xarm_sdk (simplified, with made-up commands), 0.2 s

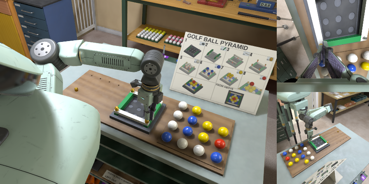R 545 -227 85, 0 -1 -100, 90 -44 1, 0. Base. Camera -51 -296 703, 75 14 -64, 22 -98 4
arm.set_servo_cartesian([544.7, -227.0, 84.9, 179.7, 0.2, 64.1])
arm.set_gripper_position(0)
base.move(0.0, 0.0, 0.0)

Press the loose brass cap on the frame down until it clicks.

arm.set_servo_cartesian([544.7, -227.0, 66.0, 180.1, 0.1, 64.1])
